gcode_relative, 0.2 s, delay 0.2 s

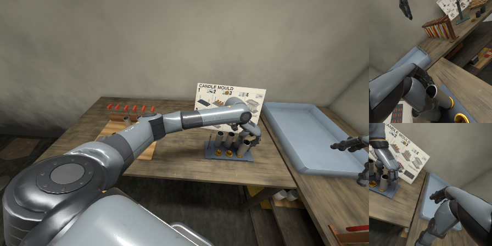R 515 -329 297, 0 -1 -100, 99 15 -1, 96, tips 17 -13 122, 29 106 123, 6 107 125, -18 107 121. L 602 -73 135, -2 -3 -100, -23 97 -2, 31, tips 17 -22 124, 26 -70 125, 6 -69 124, -14 -43 57. Base. Head 27 45. Camera 123 37 646, 63 32 -70, 46 -89 0

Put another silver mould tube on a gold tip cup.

T2 G91 G1 X0.7 Y0.2 Z-1.4 A0.0 B0.0 C0.0 S16.0
